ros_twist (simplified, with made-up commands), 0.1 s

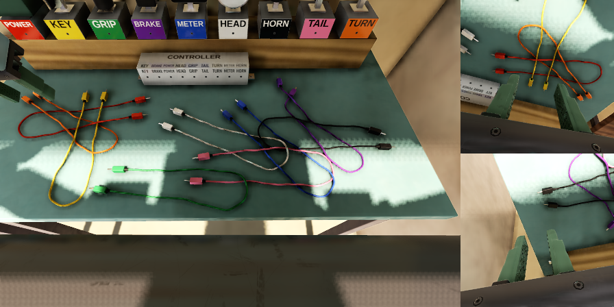R 437 -411 211, 31 0 -95, 1 100 0, 27. L 460 340 193, 30 2 -95, -9 100 0, 48. Base. Head 0 60. Camera 193 0 457, 50 0 -87, 0 -100 0

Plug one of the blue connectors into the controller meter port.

right_twist: {linear: {x: 0.000, y: 0.000, z: 0.000}, angular: {x: 0.00, y: 0.00, z: 0.00}}
right_gripper: {position: 0.027}
left_twist: {linear: {x: 0.068, y: -0.204, z: -0.054}, angular: {x: -0.08, y: -0.02, z: 0.31}}
left_gripper: {position: 0.026}
cmd_vel: {linear: {x: 0.000, y: 0.000}, angular: {z: 0.00}}
head: {pan: 0.00, tilt: 0.00}
